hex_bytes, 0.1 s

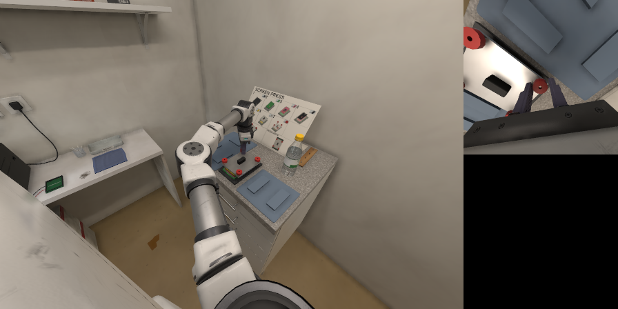R 59 497 637, 0 100 1, -9 -1 100, 32. Base. Camera 557, 0 64 77, 100 0 0

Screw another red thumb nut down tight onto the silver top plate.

8078058037FE7F6754DA3800800800
